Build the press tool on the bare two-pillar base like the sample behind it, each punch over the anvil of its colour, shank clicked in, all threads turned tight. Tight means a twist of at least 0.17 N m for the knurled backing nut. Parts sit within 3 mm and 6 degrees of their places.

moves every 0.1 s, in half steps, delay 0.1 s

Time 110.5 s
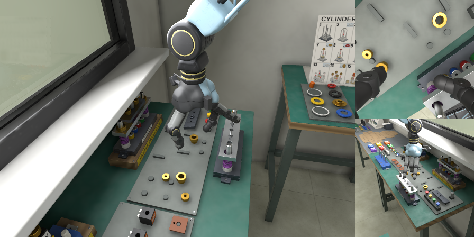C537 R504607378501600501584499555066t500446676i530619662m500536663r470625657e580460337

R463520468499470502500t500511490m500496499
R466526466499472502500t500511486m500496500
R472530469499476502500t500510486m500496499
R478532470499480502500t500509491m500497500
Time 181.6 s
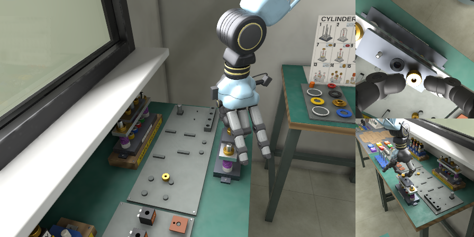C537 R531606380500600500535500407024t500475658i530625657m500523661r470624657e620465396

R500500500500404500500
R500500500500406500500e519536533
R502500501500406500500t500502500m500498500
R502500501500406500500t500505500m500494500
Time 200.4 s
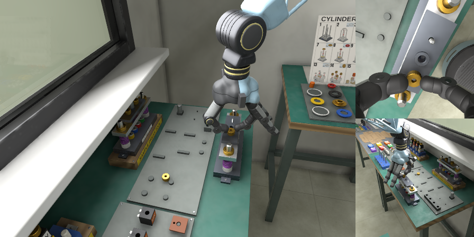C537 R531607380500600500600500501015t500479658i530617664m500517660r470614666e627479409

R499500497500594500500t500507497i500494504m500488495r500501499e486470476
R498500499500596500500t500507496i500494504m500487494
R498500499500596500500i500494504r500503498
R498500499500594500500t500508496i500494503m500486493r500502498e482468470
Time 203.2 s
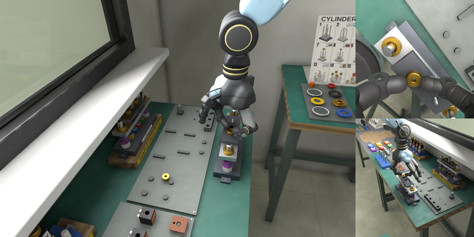C537 R531607381501600500439500579016t500478658i530594676m500517660r470602674e602449363

R500500500500388500500t500498500i500516492r500514491
R498500499499388502500i500521488
R498500499500390500500i500515490
R502500501500392500500i500513490r500505496e528524554
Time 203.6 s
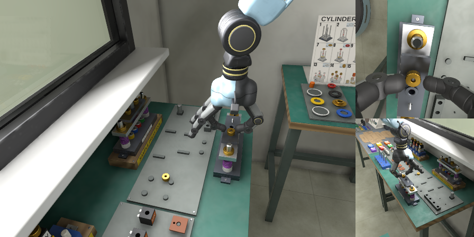C537 R530607380500600500401500512023t500475658i530610668m500522660r470614666e607452373

R500500500500394500500i500509493r500505496
R503502499500398500500r500505496
R501500498500398500500i500503498r500505496
R501500498500398500500r500505496
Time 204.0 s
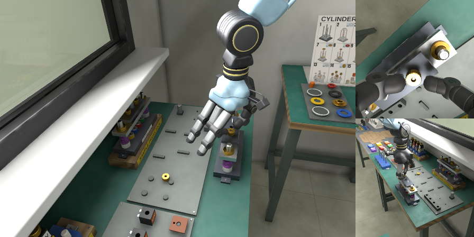C537 R531607380500600501419500441024t500475658i530624658m500522660r470618663e613456383

R502500501498398499500r500505495e525532550
R502500501498402499500
R501500498500402500500r500504496
R501500498500402500500e520532538
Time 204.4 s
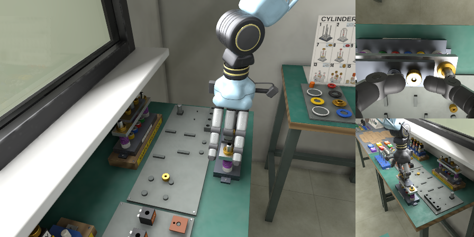C537 R531607380500600500477500403024t500475658i530625657m500522661r470620661e617462392

R501500498500402500500
R501502503500404500500
R500502500500406500500e519534536
R500500500500406500500
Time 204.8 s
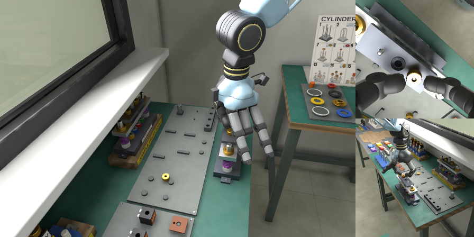C537 R531607380500600500543500410024t500475658i530625657m500522660r470621660e621468399

R502500501499406502500
R502500501499406502500r500505496
R500500500500408500500t500503500m500497500r500504497e515534526
R499500502500408500500t500505500m500494500
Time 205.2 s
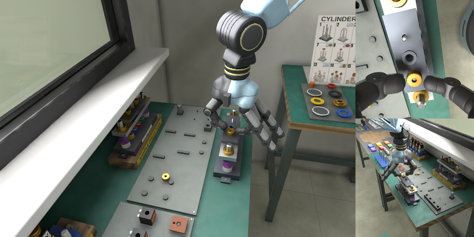C537 R531607380499600500590500456024t500475658i530625657m500522660r470622660e625475406

R500500500500410500500t500505500
R502500501500436500500t500504500m500494500e509522516
R500500500500470500500t500503500m500500499
Rt500501498m500496497r500501499
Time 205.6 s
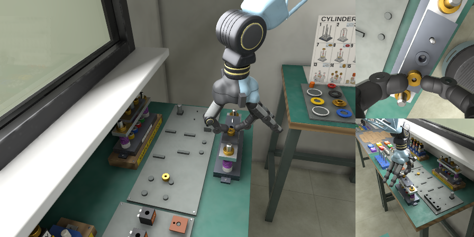C537 R531607380500600500599500512015t500479658i530625657m500517661r470623659e627481410

Rt500504497i500496503m500491495r500498502
Rt500507495i500492507m500486492r500494505
R501500498500512500500i500493506m500486493r500491507
R501500498500542500500t500508496i500492506m500485493r500491507
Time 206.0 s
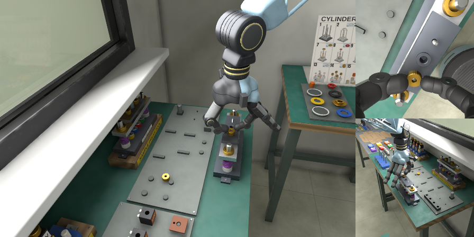C537 R531607381500600500599500515015t500479658i530621660m500518660r470620662e628481411

R501500498500572500500i500492506r500494504e489476483
R499500497501590498500i500492505
R499502497501594498500i500492505r500498501e484470475
R499502497503594499500i500493505r500495503
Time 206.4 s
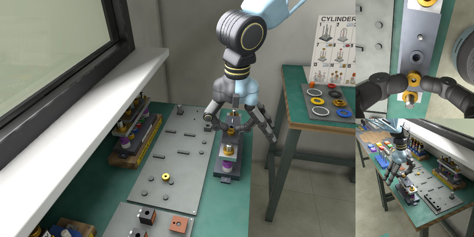C537 R531607380500600500596500474015t500479658i530611668m500517661r470609669e626477407

R499502497500594500500i500492504r500494503
R499502497500594500500i500496502r500495503e483472473
R498502499500594500500i500499500r500495502
R498502499500596500500i500497502r500495502
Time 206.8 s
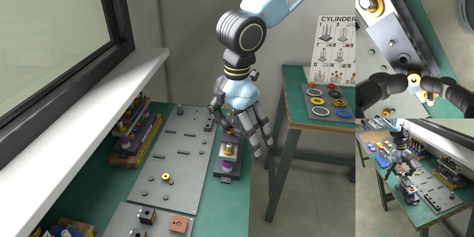C537 R531607380500600500560500420015t500479658i530601674m500517661r470603672e622470402

R499502497500598500500e470456447
R498502499500600500500i500496502r500495502e467452439
R498502499500602500500i500499500r500496502
R498502499500602500500
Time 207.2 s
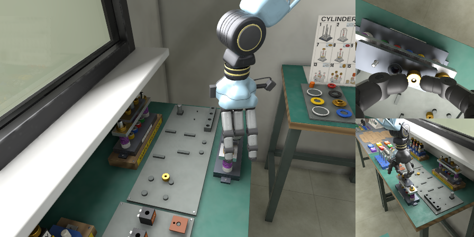C537 R531607380500600500496500400015t500479658i530599675m500517660r470598675e617462392

R497502501498602499500t500509495i500499500
R497502501498602499500
R499502502500604500500i500497501m500486493
R499502502500590500500t500505497i500499500m500492496e480482462
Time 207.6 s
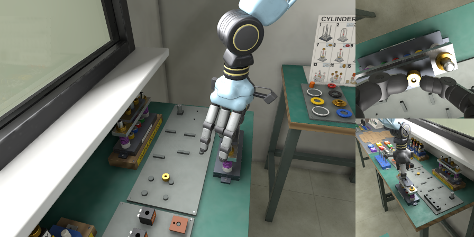C537 R531607380500600499432500427015t500479658i530597675m500517661r470595676e612456383

R499502502501556498500t500501500i500501500m500499500
R500502500500504500500t500499500i500502499m500501500
R500502500500450500500
R502502501500414500500t500498500m500502500
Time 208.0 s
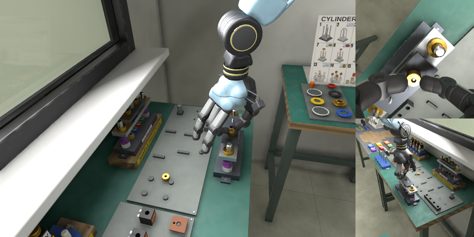C537 R531607380500600500409500460015t500478658i530597675m500517661r470595676e610454378

R502500501500400500500t500498500m500502500e523526549
R501500498500400500500t500497500i500507497m500505500r500507497
R501500498500400500500t500498500i500508496r500509496
R500500500500400500500t500505500i500525483m500495500r500528481
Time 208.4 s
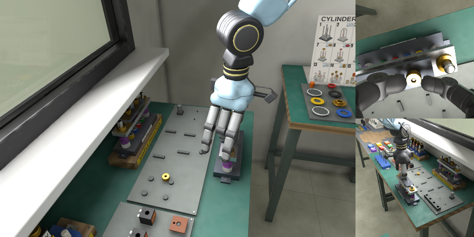C537 R531607380500600500450500413020t500476658i530599674m500520661r470596676e614458386

R500500500500400500500t500507500m500494500e524530543
R502500501500418500500
R500500500500456500500t500500499m500499499
R501502498500486500500t500502498i500499500m500494497r500501500
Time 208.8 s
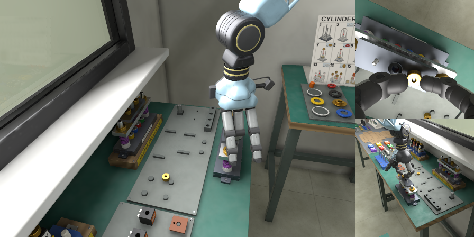C537 R531607380501600500515500401015t500479659i530623659m500518661r470622659e618464394

Rt500505496i500495504m500489494r500495504
R500500500t500508495i500492506m500486493r500493506
R500500500500504500500t500510494i500492506m500484491r500492506
R500500500500516500500t500516491i500492506m500476485r500492506
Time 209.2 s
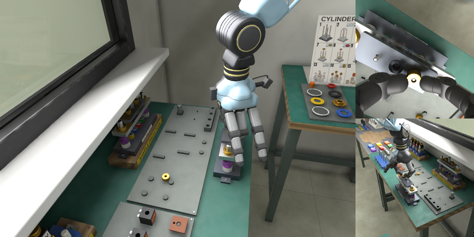C537 R531607380501600500521500402015t500479658i530619661m500517660r470620661e618464394

R500500500500532500500t500519488i500492505m500471480r500492506
R500500500499542502500i500492505m500470480r500492505
R500500500499546502500t500520488i500492505m500469479r500492505
R499500502500546500500i500492505r500492505
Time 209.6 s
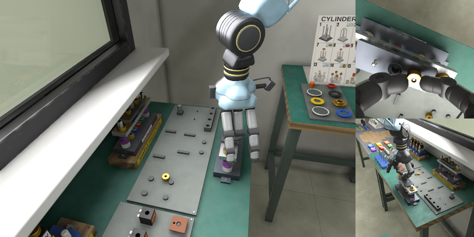C537 R531607380500600500503500400014t500479658i530609668m500517660r470610668e617462392

R499500502500544500500i500492504r500492505
R500500500500544500500t500520487i500492504r500492504e493490487
R500500500500544500500i500493504r500494503
R499500502500544500500r500495502
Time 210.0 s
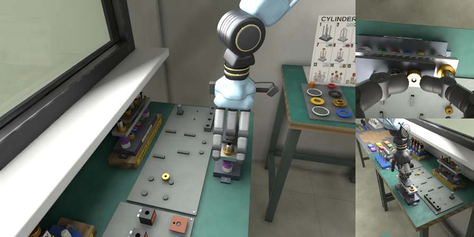C537 R531607380500600500471500404014t500480659i530599674m500517661r470600674e616459389

R499500502500544500500
R499500502500546500500
R499500502500544500500
R500500500500544500500
